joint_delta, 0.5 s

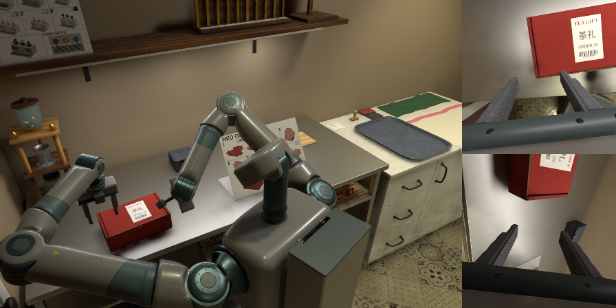R joints 121 3 -112 123 -101 94 -136, 549 -32 1016, 63 -34 -70, 69 -17 71, 80. L joints 110 45 -97 103 96 -84 44, 648 239 1043, 24 -7 -97, -24 -97 1, 80. Torso joints 640. Base. Camera -367 561 1871, 61 -59 -52, -71 -71 -3

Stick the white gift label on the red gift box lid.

R500501499500499500500500 L510550512486511471438500 B500500500
